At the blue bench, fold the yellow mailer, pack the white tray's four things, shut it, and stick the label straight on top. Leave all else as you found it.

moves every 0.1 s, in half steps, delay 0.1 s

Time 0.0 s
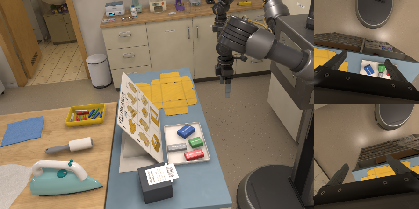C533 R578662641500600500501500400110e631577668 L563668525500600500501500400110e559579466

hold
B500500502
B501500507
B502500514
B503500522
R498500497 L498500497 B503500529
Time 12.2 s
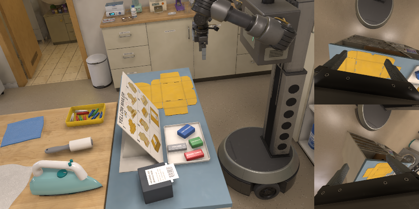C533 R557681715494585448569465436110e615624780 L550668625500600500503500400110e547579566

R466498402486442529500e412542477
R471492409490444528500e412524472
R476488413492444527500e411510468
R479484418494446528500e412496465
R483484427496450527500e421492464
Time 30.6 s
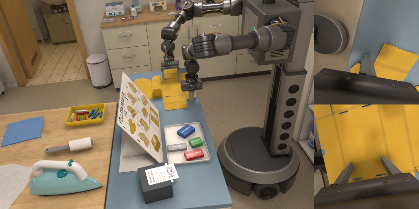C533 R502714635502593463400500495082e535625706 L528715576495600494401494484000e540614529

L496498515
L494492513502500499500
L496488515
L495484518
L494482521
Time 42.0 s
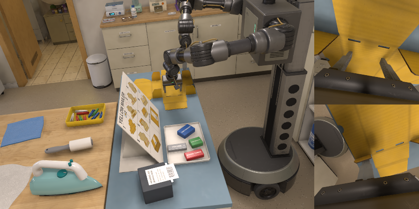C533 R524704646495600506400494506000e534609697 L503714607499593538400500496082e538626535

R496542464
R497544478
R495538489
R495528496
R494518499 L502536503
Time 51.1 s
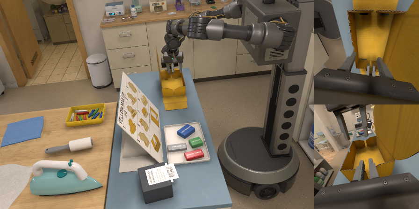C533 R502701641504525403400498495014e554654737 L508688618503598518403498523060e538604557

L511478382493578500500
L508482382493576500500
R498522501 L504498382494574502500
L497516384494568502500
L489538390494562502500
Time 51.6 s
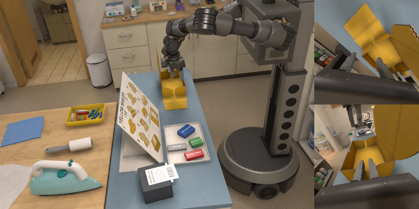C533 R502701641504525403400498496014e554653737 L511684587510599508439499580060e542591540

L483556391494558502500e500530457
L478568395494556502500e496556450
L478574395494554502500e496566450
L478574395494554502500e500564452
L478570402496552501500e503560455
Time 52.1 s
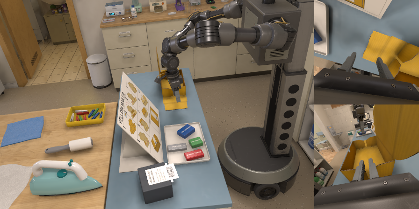C533 R502701641504525403400498496014e554653737 L508700558510600498487503599060e543600527

L484544436497532502500e503538472
L493518478498512501500
L496502501
hold
L496506501
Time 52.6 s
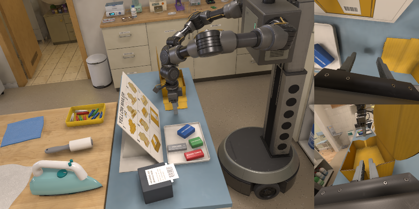C533 R502701641504525403400498496014e554653737 L506707548508600494507505600060e544608521

L498528504500498500500
L497550507
L497544507500498500500
L497526509
L497512517
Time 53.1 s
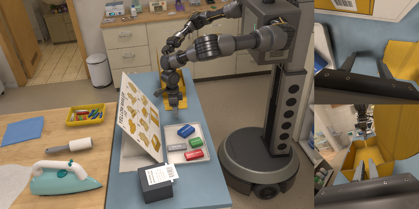C533 R502701641504525403400498496014e554653737 L506714549508600495506505600060e543613522

L495506525
L496498522503502508500
L496492515504502521500
L496488508507502546500
L496486508511502567500
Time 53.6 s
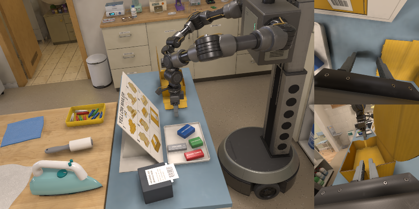C533 R502701641504525403400498495014e554653737 L506713551497600495505505600059e544612520

L497486509513500578500
L498486511514498572500e547526423
L501488512526488550500
L503488512543484524500
L502486513559486509500
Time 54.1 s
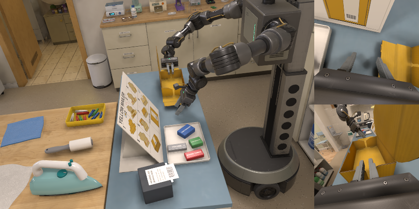C533 R502701641504525403400498495014e554654737 L506710552444583507499491600059e556617498

L499484517565492505500
L497480521563498504500
L494476528557502503500
L494474535550502503500e537526476
L493474543543500503500
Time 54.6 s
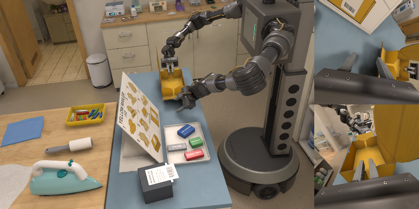C533 R502701641504525403400498496014e554654737 L506705557441567545496442581060e575628479

L486482562533500502500
L475490579527500501500
L466496590523500502500
L464498591520500501500
L466494583514500500500e449520550
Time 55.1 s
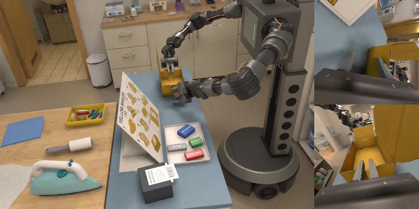C533 R502701640504525403400498496014e554653737 L501701576439551561497422563060e571635483

L471490572510500501500e453508548
L478486565500500500500e457494543
L488490561487500499500
L494494552470500498500
L497504545455502497500
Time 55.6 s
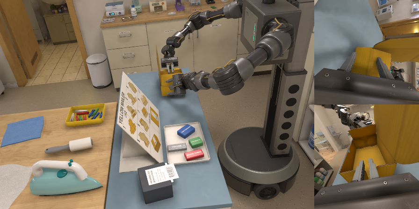C533 R502701641504525403400498496014e554653737 L496698593439551561497422563060e559637495

L497516535437502496500
L498524523427500495500e420408640
L496528512423500496500e427412668
L494532506426500497500
L496534498438498498500
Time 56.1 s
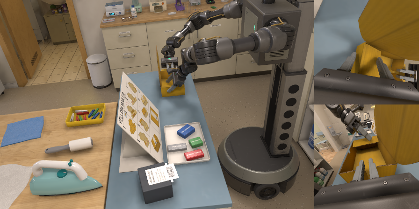C533 R502702640504525403400498496014e554654737 L496702600441577524496468595060e541618524

L497536488455498497500
L496536476469498497500
L497534471480498499500
L498522479
L499510491494500499500
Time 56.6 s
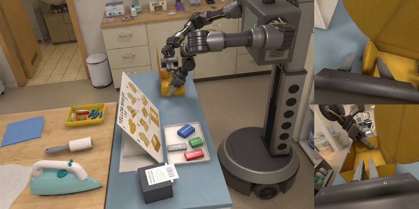C533 R502702640504525403400498496014e554654737 L496710596442581498495498600061e536616547

hold
hold
L497504507499498498460
L498506511500496500460
L499504506500496500460
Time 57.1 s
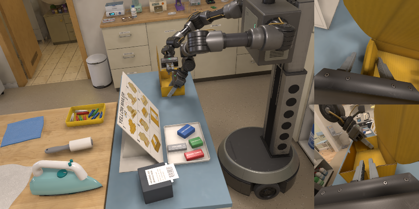C533 R502702640504525403400498496014e554654737 L496710596443582497494500600054e536617548

L498500494500498500460
L498502489500500500467
hold
hold
L494506502497498499500
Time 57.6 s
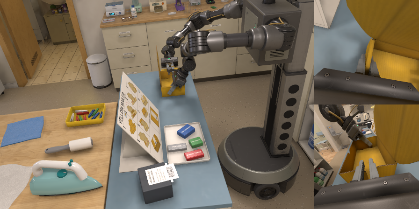C533 R502701640504525403400498496015e554654737 L496710595443582498494499600009e536617547

hold
hold
L494510499500496500506
L494516499
L494522499
L494528499500498500506
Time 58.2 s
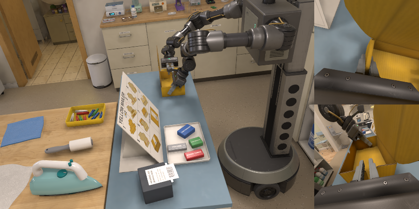C533 R502702640504525403400498496014e554654737 L496710595443582497494500600010e536617548

L494534499499498498506
L494536499
L492538498
L492542498
L490544499
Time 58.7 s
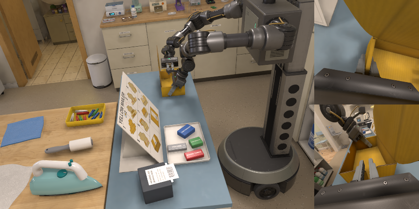C533 R502702641503525403400498496014e554654737 L497712595446584497494500600010e536618548

L490548499499498510500
L489550498
R491506501499500498500 L493506500499500498500
L493506500499500498500
hold
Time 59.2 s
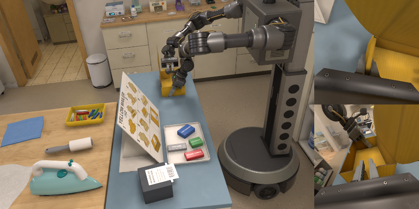C533 R502701640504525403400498496015e554654737 L498713596450587497494500600010e536618547

hold
hold
R500510500
R500510500503500501540 L496504498501498504490
R500492500503500501540 L496506501
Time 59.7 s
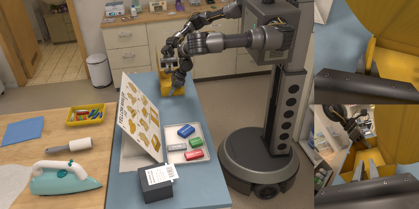C533 R501701640503524403400498496015e554654737 L497713596451587497495500600010e536618547

R499466498502500499540 L496508501
R501454504504504495527 L496508498499498506500
R498446511510510493500
R500462529522520486500
R502482549532532476500
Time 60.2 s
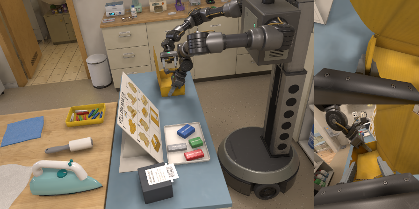C533 R501691642500530405400502501060e554648741 L497713596451587497494500600009e536618547

R503494565539542469500
R503498573543544467500
R503500577546546465500
R505504576548546463500
R503508577549548462500
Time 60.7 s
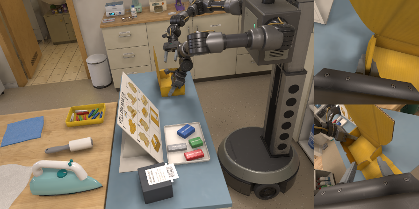C533 R503689660480566427413522544060e561633753 L497713596451587497494500600009e536618547

R500514577548546463500
R494524574548546463500
R490534569546544465500e453452447
R485542565546544465500e445462431
R483552562546544465500e439472416
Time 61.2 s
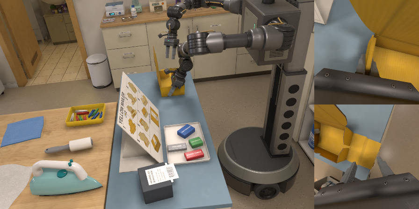C533 R502695680484594470447518583060e555619747 L497713596451587497494500600009e536618547

R480560561546544465500e434472393
R479562562546544465500e434474376
R480544547536534474500e450486392
R489518519518516488500e477494443
hold
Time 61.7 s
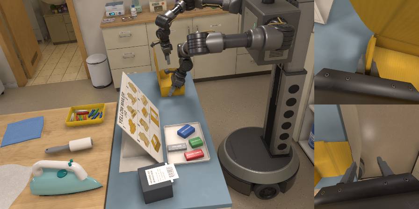C533 R498707694507600507482495598060e540613721 L497713596451587497494500600009e536618547

hold
R497504499500500500500
hold
R499508498
R501528494497502499500
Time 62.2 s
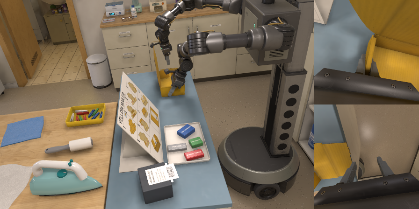C533 R497708694508599508483494598060e539613719 L497713596451587497494500600009e536618547

R502546489497504499500
R501538490
R499520488500502500500
R499508481
R501502476499500503500
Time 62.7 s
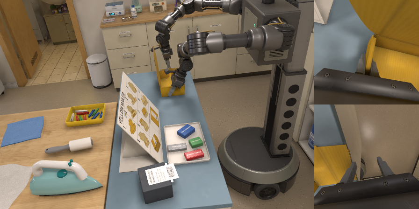C533 R498715692508599507485495599059e538618718 L497713596451587497494500600009e536618547

R500492478495498511500
R499488484491498523500
R497486488486496548500
R496486486482496567500
R498484487479498577500
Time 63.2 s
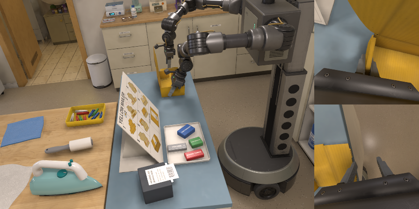C533 R498713691483599502486495599058e542617728 L497713595451587497495501600009e536618547

R500484486477502570500
R504488488467510544500
R506490487452516518500e569534574
R505488482439512502500e574530571
R503484479432506499500e575534563
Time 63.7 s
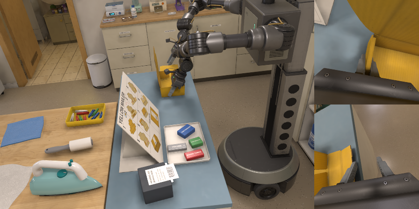C533 R498709689444581481495519598059e560625752 L497713595451587497495501600009e536618546

R501478476437500499500
R501476473443498497500
R500474467451498499500
R498476458460500500500
R491482439467500500500
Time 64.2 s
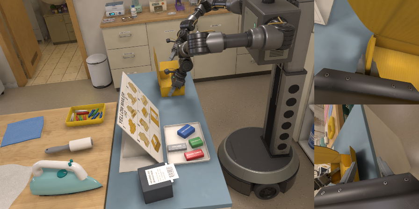C533 R499703681445563444497565576060e574633763 L497713595451587497495500600009e536618547

R482488418473500499500
R474496407477500498500e451526458
R472498408480500499500
R475494418486500500500
R480488430493500500500
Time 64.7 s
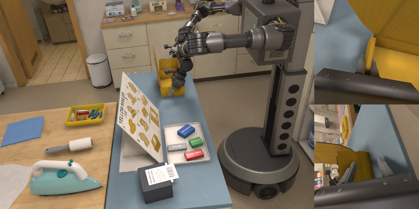C533 R494701660446549432497580560060e566640756 L497713595451587497494500600009e536618547

R487486437503500501500
R495488441513500501500
R501492447529500500500
R502504456546500501500e435444431
R500516471563500501500e424424407
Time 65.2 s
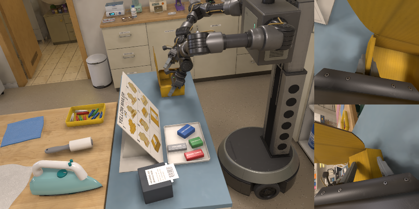C533 R492698645445557438497572569060e555639745 L497713595451587496494501600009e536618547

R501524480573498502500e421418377
R501530483576498502500
R499534488570498501500
R498538497556500501500
R497542507539500501500
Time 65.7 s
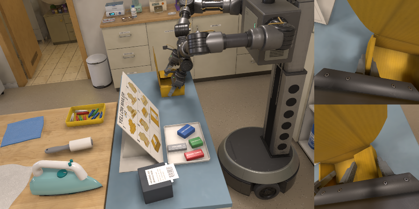C533 R493703641443580483496518598061e537620713 L497713595451587496493501600009e536618547

R496542519526500499500
R497534528516500499500
R497518521
R497508509503500501500
hold
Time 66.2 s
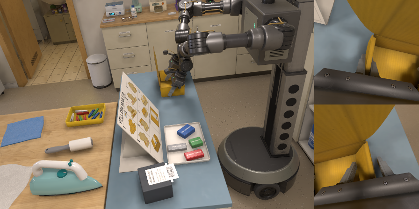C533 R493710645443582496495501600060e534622701 L497713595451587497494500600009e536618547

hold
R485504503502500499460
R476504504502500499460
R478502507500502500460
R489500512
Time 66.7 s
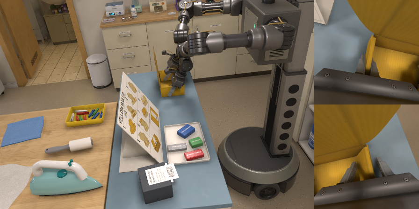C533 R490711645443582497495500600052e534622701 L497713595451587497494500600009e536618547

R495500511499500503460
R499500506501500502469
hold
hold
hold
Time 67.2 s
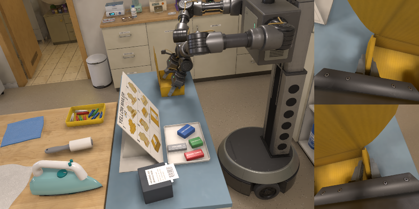C533 R489710647443582496496501600018e534622703 L497713596451587497494500600009e536618547

hold
hold
hold
hold
R499510491500500500497
R499516491
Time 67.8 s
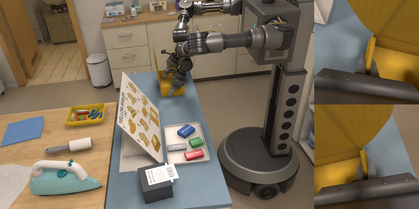C533 R489710648443582498496500600009e534621703 L497713596451587497494500600009e536618547

R499522491
R499528491
R499536491
R498542494498500501506
R498544494498502501506
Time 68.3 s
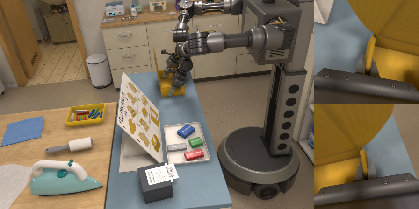C533 R489710648443582497495500600010e534622703 L497713595451587497494500600009e536618547

R498544494e498524487
R496546493e498526487
R493504500500500500500e499506506 L494504499500500500500
R493502500499500503506e500506507
hold
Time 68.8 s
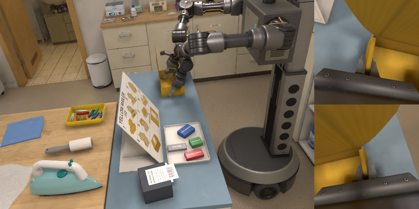C533 R490712648448586497495500600010e534622703 L497713595451587497494500600009e536618547

L500504500
hold
R499504498500502507507
R499508496502502513500
R499512496501504519500
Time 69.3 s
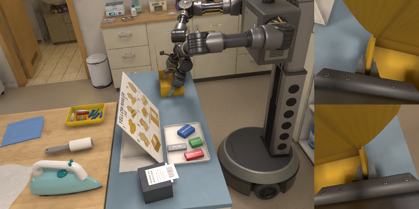C533 R489712648448585497495500600010e534622703 L496713595451587497494500600009e536618547

R499520496 L500506500501500497500
R499528496
R499534496
R499538496
R499542496
